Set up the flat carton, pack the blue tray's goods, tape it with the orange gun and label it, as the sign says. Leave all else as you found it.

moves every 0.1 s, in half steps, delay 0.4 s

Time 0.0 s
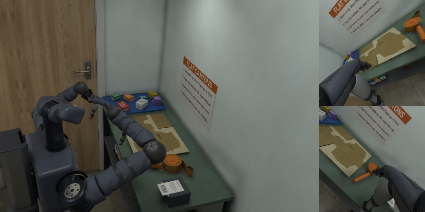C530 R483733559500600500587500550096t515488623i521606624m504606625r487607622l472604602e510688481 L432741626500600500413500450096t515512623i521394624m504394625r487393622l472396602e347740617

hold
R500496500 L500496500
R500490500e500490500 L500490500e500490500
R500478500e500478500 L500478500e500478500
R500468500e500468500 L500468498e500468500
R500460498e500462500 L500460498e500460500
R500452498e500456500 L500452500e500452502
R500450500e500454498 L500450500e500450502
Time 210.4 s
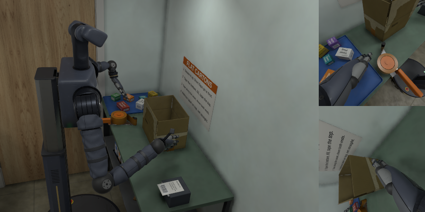C530 R524739590475503597577562518030t556604574i527643597m504654602r482645598l460625583e457738487 L439756713463584459408461504030t556396574i527356597m505346602r483355598l461380589e368703693

R465484488504504479500 L473478509526528495500e481512475
R461482487504504479500 L475476509526526495500
R459484490504504481500 L477476507524524495500e481506475
R474488493502502487500 L487484505516514497500e490510482
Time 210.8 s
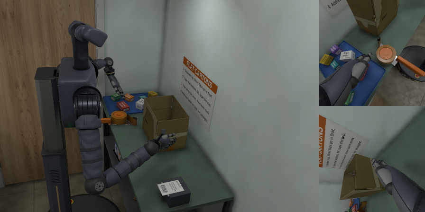C530 R519737588477503597586548519030t556604574i527643597m504654602r482645598l460625583e449738484 L432752717461591483408464516030t556396574i527356597m505346602r483355598l461380589e363702689

R491496498 Le499506494
hold
L502500500498500502500
hold
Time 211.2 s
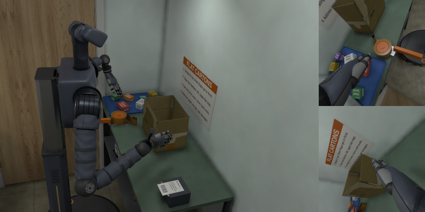C530 R511733585481503598593533517030t556604574i527643597m504654602r482645598l460625583e440737480 L427747720464593508411463527030t556396574i527356597m505346602r483355598l461380589e358704683

hold
hold
hold
Lt503502501i499502502
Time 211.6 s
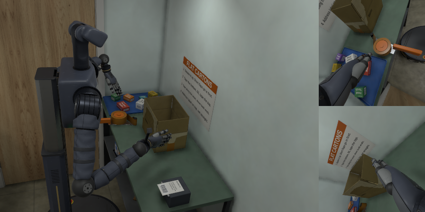C530 R510733585481504598593532517030t556604574i527643597m504654602r482645598l460625583e438737479 L426747720464593511412462527030t556396574i527356597m505346602r483355598l461380589e358705683

Lt518519511i498510510m500507506r500502502l500500499
Lt521547530i496519518m499521516r501508508l501500500
L500500500t501576544i495527521m499531518r503523518l505505506
Lt458591540i496527517m499531515r504530519l508508508
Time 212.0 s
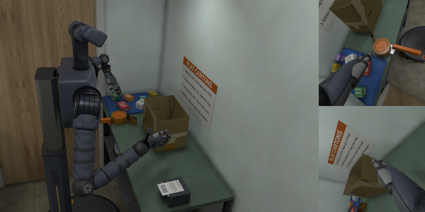C530 R510733585481504598593532517030t556604574i527643597m504654602r482645598l460625583e438737479 L426746720464593511412462528030t556396574i527356597m505346602r483355598l461380589e358705683

Lt445574524i498520511m500523509r503521513l509510509
Lt455540507i499511505m500517505r502516507
Lt479520497r501510503l503504503
Lt490508498r501507502l502504503
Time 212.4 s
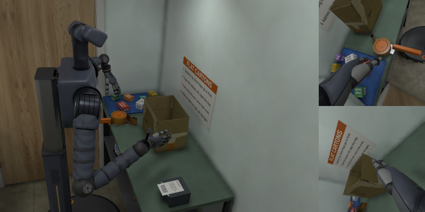C530 R510733585481504598593532517030t556604574i527643597m504654602r482645598l460625583e439737479 L426746720464593511412462528051t577436601i523373613m504366616r484364606l462382591e358705683

Lt494505498m500502500
R500494500e500492498 L500494500l501501501e500494498
R500482500e500480498 L500482500e500484498
R500468500e500466500 L500468500e500470498
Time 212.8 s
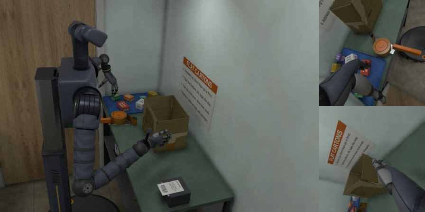C530 R510733585481504598593532517030t556604574i527643597m504654602r482645598l460625583e439737479 L426747720464593511412462528096t521507625i521394624m504392626r487390621l471394601e358705683

R500458500e500458500 L500458500e500460500
R500450500e500456500 L500450500e500454500
R500444500e500458500 L500444500e498454502
R500450500e500458500 L500450500e498456502
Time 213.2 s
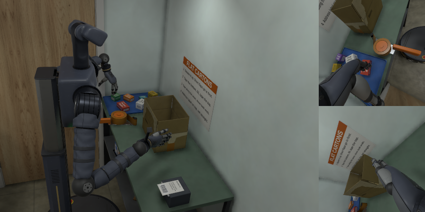C530 R510731585481504598593532517030t556604574i527643597m504654602r482645598l460625583e439735479 L426745720464593511412462528096t516512623i521394624m504394626r488393621l472396602e358703683

R500458500e500458500 L500458500e500458500
R500460500e500458500 L500460500e500458498
R500458500e500458500 L500458500e500458498
R500458500e500458500 L500458498e500458498
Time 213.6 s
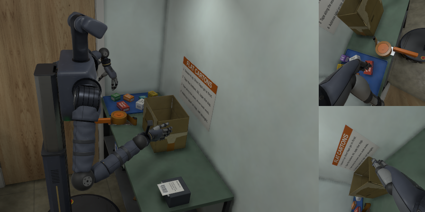C530 R510720585481504598593532517030t556604574i527643597m504654602r482645598l460625583e439726479 L426734720464593511412462527096t515512623i521394624m504394626r488393621l472396602e358694683

R500460500e500458500 L500458498e498458498
R500458500e500458500 L500458500e500458500
R500458500e500458500 L500458500e500458500
R500460500e500458498 L500460500e500458500
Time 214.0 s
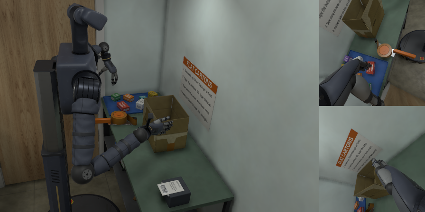C530 R510711585481504598593532517030t556604574i527643597m504654602r482645598l460625583e439716479 L426725720464593511412462528096t515512623i521394624m504394626r488393621l472396602e358685683

R500460500e500458498 L500460500e500458500
R500460498e498458498 L500462500e500458498
R500468498e498456498 L500468500e500460498
R500482500e498468498 L500480500e499472496
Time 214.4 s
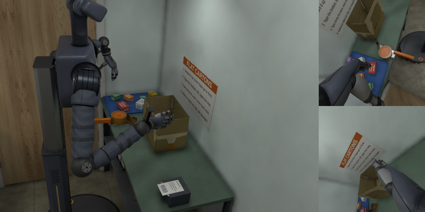C530 R510702585481504598593532517030t556604574i527643597m504654602r482645598l460625583e439707479 L426715720464593511412462528096t515512623i521394624m504394626r488393621l472396602e358675683

hold
hold
R500498500
hold
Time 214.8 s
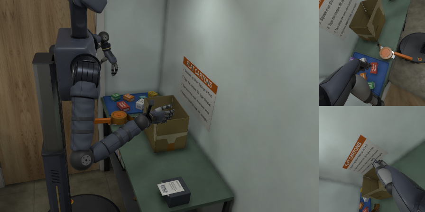C530 R510694585481504598593532517030t556604574i527643597m504654602r482645598l460625583e439698479 L426708720464593511412462528096t515512623i521394624m504394626r488393621l472396602e358666683

hold
hold
hold
hold
